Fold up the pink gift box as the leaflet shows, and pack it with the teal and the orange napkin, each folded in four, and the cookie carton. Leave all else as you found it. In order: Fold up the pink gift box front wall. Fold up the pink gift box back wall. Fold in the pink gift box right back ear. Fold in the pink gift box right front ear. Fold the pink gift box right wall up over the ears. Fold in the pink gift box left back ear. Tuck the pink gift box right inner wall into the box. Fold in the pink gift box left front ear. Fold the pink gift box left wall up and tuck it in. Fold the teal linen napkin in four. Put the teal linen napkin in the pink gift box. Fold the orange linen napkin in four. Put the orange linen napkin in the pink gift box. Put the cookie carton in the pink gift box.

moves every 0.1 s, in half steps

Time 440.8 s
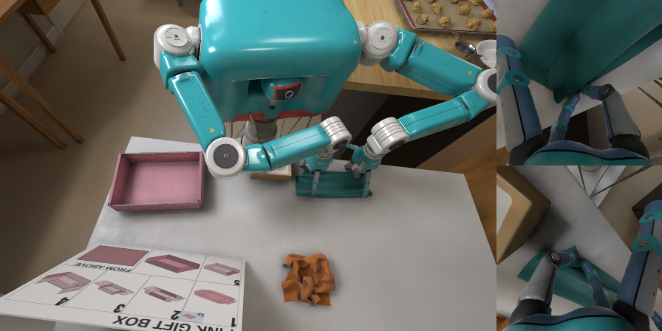C562 R559676342500600500600500492009t500490623i596500608m500512623r404500609e491624322 L597676343499600500401500489007t500512623i596500609m500492623r403500608e663609372

R504504500t500504500m500496500 L495500502m500505501
R504502500t500504501m500497501 L493500501m500505503
Rt500504501m500496501 Lm500505502
Rt500499500m500495500 Lt500497499m500505498r501500501
R502504501m500493500 L499502502t500491496i498500502m500510490r504500503
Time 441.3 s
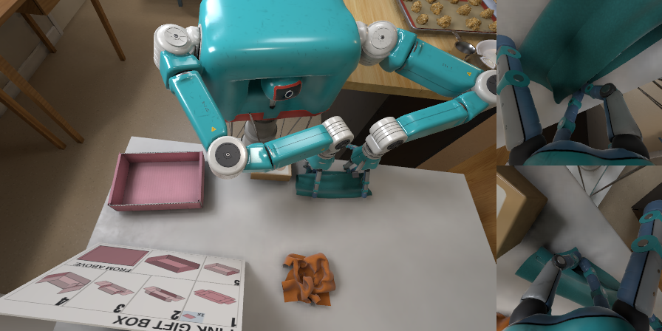C562 R560675342500600500600500492000t500494624i596500608m500508624r404500609e492624323 L596676343500600500401500489000t500513623i596500609m500502624r404500608e662610371

Rt500508496i499500501m500491495 Lt500486493i495500504m500516486r505500504
Rt500515493i495500504m500485490r502500502 Lt500487493i494500505m500516487r505500504
R497502501t500520489m500480485r505500504 Li495500504m500516488r505500504
Ri495500504r507500506 L500498500i495500504r505500504
Ri495500504 L500500500i495500504r506500504
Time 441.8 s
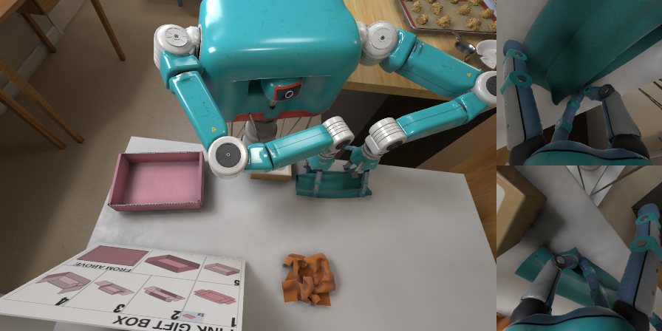C562 R561675342500600500600500492000t500495624i592500612m500507624r408500613e492624323 L596676343500600500401500489000t500509622i590500614m500502622r411500614e662610370

Ri495500504r505500504 Li494500504r506500504
Ri494500504r505500503 Li496500503r506500504
R500504500i494500504r504500503 Lr506500503
Ri494500504 Li498500501r506500503
Ri494500503m500479486r504500502 Li499500500r505500503
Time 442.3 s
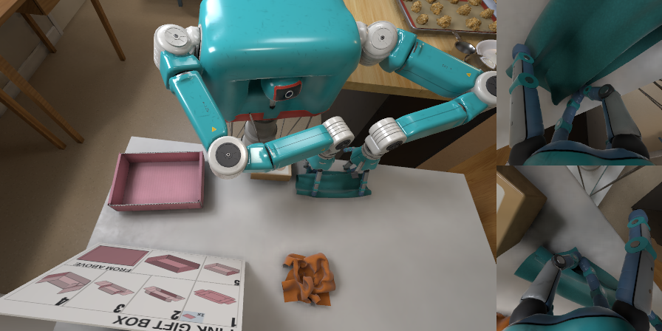C562 R561675342500600500600500492000t500495624i584500617m500507624r414500617e492624323 L596676343500600500401500489000t500510622i585500618m500502622r420500619e662610370

R499502502i494500503r501500501 L500502500r505500502
Li498500501r504500502
Ri495500502r502500501 L501500503i495500503
Rr501500500
R500504500
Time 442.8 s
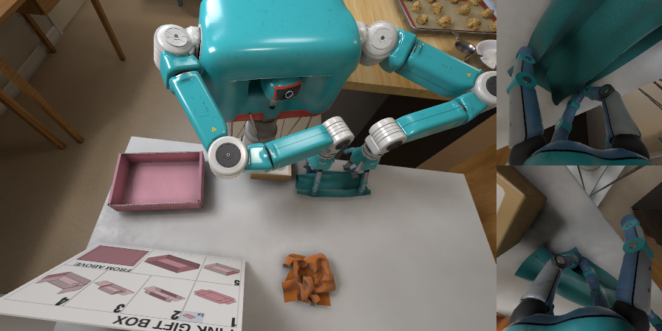C562 R561675342500600500600500492000t500495624i577500621m500507624r418500619e492624323 L596676343500600500401500489000t500510622i580500620m500502622r424500622e662610371

Rr502500501
Rr504500502
Rr505500503 L500500500
hold
Rr503500501
Rr501500500
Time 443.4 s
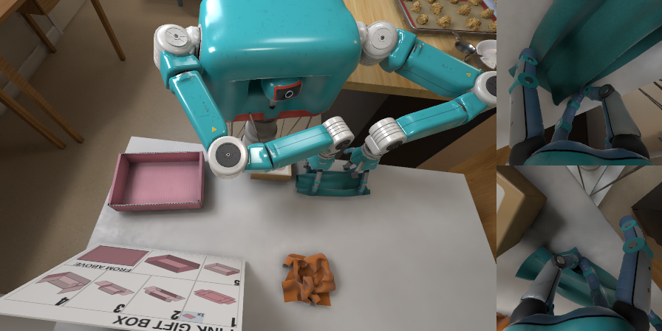C562 R561675342500600500600500492000t500495624i576500621m500507624r423500621e492624323 L596676343500600500401500489000t500510622i579500621m500502622r425500622e662610370

hold
Rr502500501
Rr502500501
R499502502
R500498500 L499496502
R500494500 L499492502
R500488500 L500488500
R499486502 L500486500
R501484503 L499486502m500517488
